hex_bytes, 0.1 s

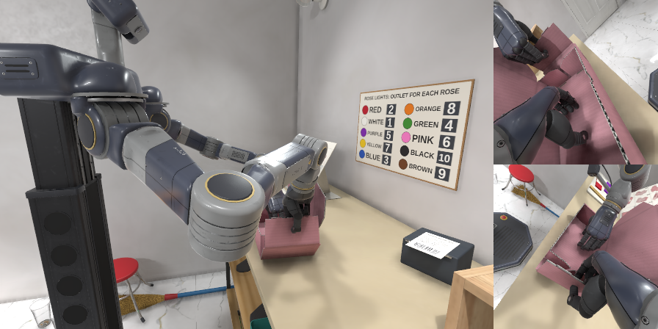R 118 318 610, 3 97 -24, -8 24 97, 0, tips 18 32 108, 20 45 106, 7 44 66, -10 42 62, -21 41 55. L 92 396 789, 9 100 2, -24 0 97, 48, tips 16 -14 125, 21 -77 125, 4 -78 125, -13 -78 121, -27 -80 109. Base. Camera 414, 0 21 98, 100 2 0

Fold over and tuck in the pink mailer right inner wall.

7FE8A67C28A78017F5FFF80080080080080080080080080080080080080080080080080080080080080065E800800800800800800800800800800800800800800800800800800
